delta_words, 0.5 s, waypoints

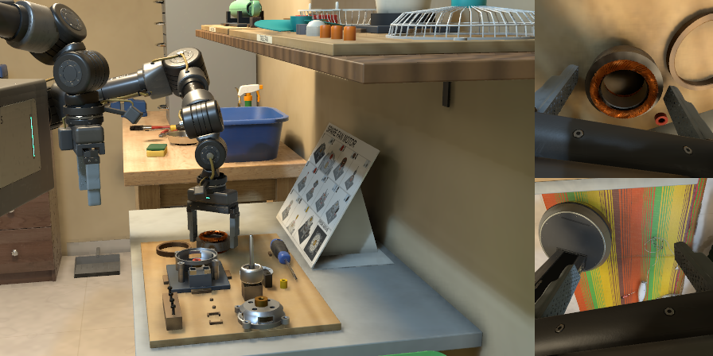R -317 303 1240, 0 100 0, 36 0 -93, 110. L -131 517 1623, 0 100 0, -89 0 46, 100. Base. Camera 558, 0 22 97, 100 1 0

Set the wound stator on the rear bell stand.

R left 1 up 1 tipaway 0 L right 0 ccw 1 close 34 B500500500
